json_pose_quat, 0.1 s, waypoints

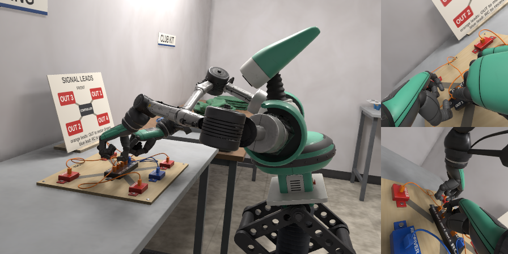R 515 201 52, 27 26 -93, 66 65 38, 0, tips 26 81 90, 26 103 125, 6 43 74, -10 40 66, -21 39 59. L 558 276 64, 3 0 -100, -100 2 -3, 12, tips 17 -28 106, 17 -67 108, 6 -43 74, -10 -40 66, -21 -40 59. Base. Camera 39 1367 419, 24 -95 -19, -96 -26 8
{"right": {"position": [0.515, 0.201, 0.052], "rotation": [0.075, 0.378, 0.906, 0.177], "gripper": 0.000, "thumb": [0.026, 0.081, 0.090], "index": [0.026, 0.103, 0.125], "middle": [0.006, 0.043, 0.074], "ring": [-0.010, 0.040, 0.066], "little": [-0.021, 0.039, 0.059]}, "left": {"position": [0.558, 0.276, 0.064], "rotation": [0.011, -0.701, 0.713, -0.010], "gripper": 0.012, "thumb": [0.017, -0.028, 0.106], "index": [0.017, -0.067, 0.108], "middle": [0.006, -0.043, 0.074], "ring": [-0.010, -0.040, 0.066], "little": [-0.021, -0.040, 0.059]}, "base": [0.000, 0.000, 0.000]}

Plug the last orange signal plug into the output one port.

{"right": {"position": [0.519, 0.165, 0.086], "rotation": [0.073, 0.381, 0.905, 0.177], "thumb": [0.026, 0.084, 0.087], "index": [0.026, 0.100, 0.126], "middle": [0.006, 0.044, 0.074]}, "left": {"position": [0.557, 0.305, 0.117], "rotation": [0.009, -0.704, 0.710, -0.001], "thumb": [0.017, -0.029, 0.106], "index": [0.017, -0.066, 0.108], "ring": [-0.010, -0.040, 0.065], "little": [-0.021, -0.039, 0.060]}, "base": [0.000, -0.001, 0.000]}
